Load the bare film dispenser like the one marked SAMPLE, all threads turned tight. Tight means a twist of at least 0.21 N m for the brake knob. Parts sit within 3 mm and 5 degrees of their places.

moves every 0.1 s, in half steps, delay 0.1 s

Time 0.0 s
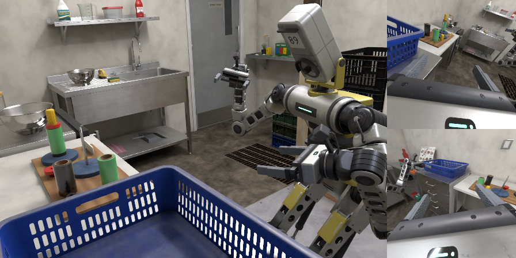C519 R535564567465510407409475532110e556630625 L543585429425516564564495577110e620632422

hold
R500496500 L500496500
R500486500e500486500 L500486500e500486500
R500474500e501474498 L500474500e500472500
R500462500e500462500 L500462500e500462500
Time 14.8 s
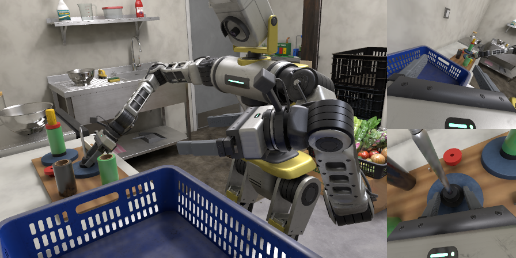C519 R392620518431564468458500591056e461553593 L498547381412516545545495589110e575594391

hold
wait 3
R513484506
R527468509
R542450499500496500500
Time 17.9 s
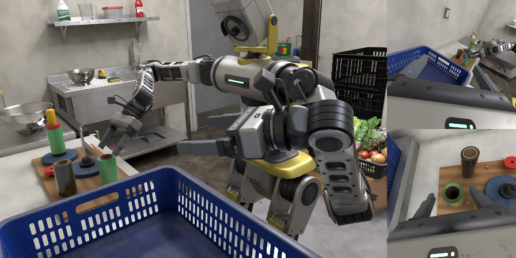C519 R425596484446567449432500573083e453549584 L498547381412516545545495589110e575594391

R489556488
R487560487500500500493
R489550490
R492534491
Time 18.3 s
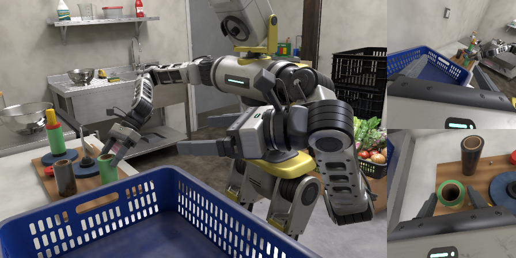C519 R423605482445567450432500574072e451553580 L498547381412516545545495589110e575594391

R495516496
hold
hold
R500500500500500500482
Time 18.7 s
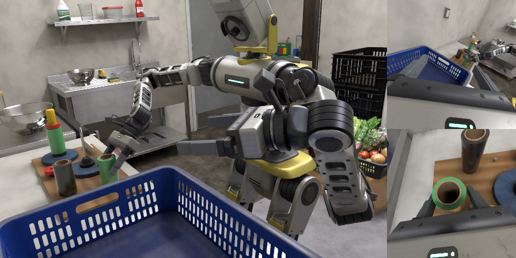C519 R421611481446567450432500574072e451556578 L498547381412516545545495589110e575594391

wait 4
R500500500500500500496
hold
hold
R500480500e499484504
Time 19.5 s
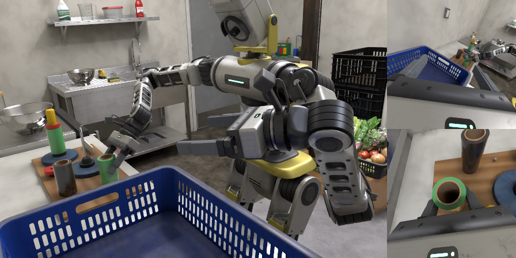C519 R421611481446567450432500573056e451556578 L498547381412516545545495589110e575594391

R499458504
R487436515499502502500
R476424528499506502500
R466420541500508500500
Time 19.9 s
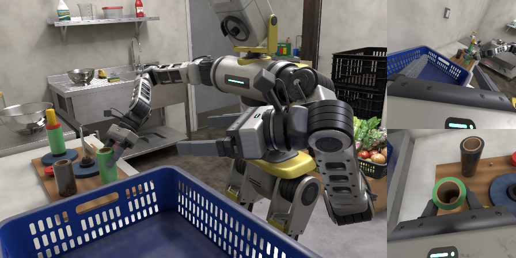C519 R421606482446567450432500574056e452552580 L498547381412516545545495589110e575594391

R460420546500508500500
R457420547500508500500
R457422547500510500500
R457424549500510500500
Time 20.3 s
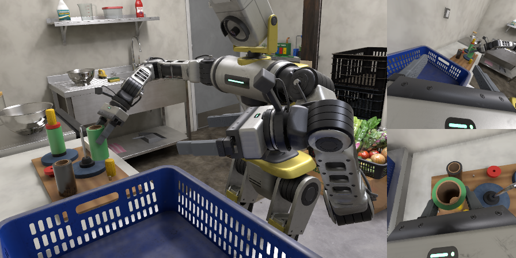C519 R412586492442567454437500578056e457546588 L498547381412516545545495589110e575594391

R456426553500510500500
R453428556500510500500
R449436559499510502500
R446452563499510502500
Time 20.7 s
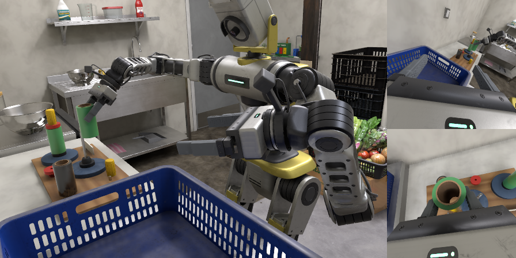C519 R403570503439567458443500582056e461543593 L498547381412516545545495589110e575594391

R447472561500508500500
R460492546500506500500
R476508530500504500500
R489510515
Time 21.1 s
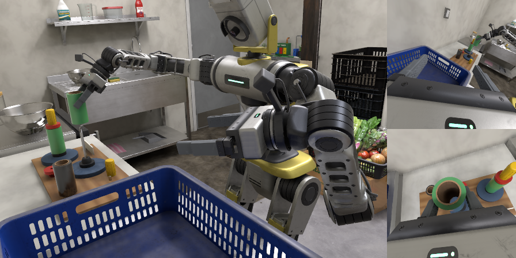C519 R392564515437567461448500585056e464543596 L498547381412516545545495589110e575594391

hold
hold
hold
hold
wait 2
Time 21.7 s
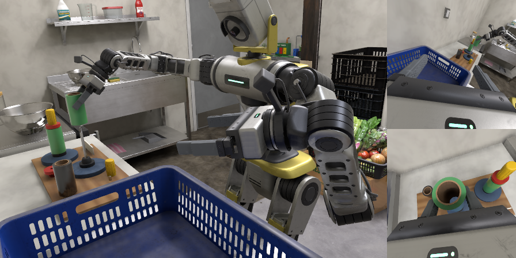C519 R391565517437567462449500586056e464543597 L498547381412516545545495589110e575594391

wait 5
R501522498
R501548498
R500576500
R499594502
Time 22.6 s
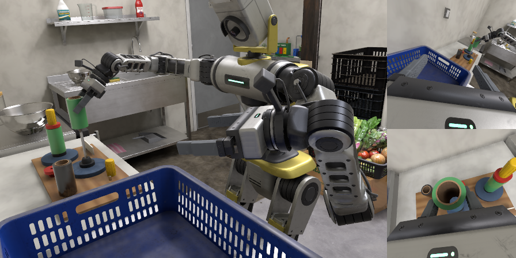C519 R391570517437567462448500586056e465544597 L498547381412516545545495589110e575594391

R501604503e503508503
R502598501
R502576501
R502556501
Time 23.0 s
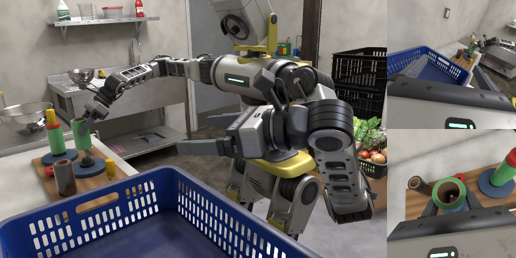C519 R391591517436567462448500586056e465546598 L498547381412516545545495589110e575594391

R500536500
R500528500
R500524500
R500520500
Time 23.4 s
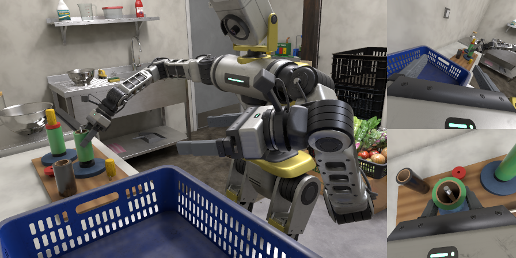C519 R391601517437567462448500586056e464548597 L498547381412516545545495589110e575594391

R500510500
hold
hold
hold
R502502501500500500526
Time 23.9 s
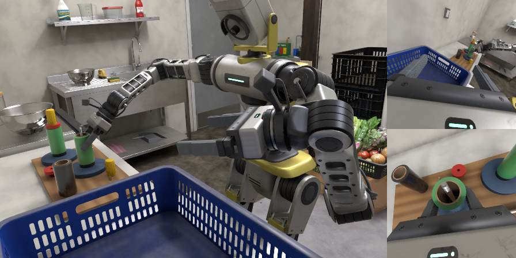C519 R391603517436567462448500586056e464549596 L498547381412516545545495589110e575594391

hold
hold
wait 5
R497498501
hold
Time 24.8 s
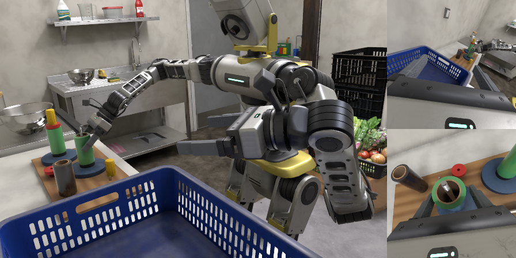C519 R391604517436567462448500586082e464549597 L498547381412516545545495589110e575594391

hold
hold
R511486506
R521468513
R520442515500494500500
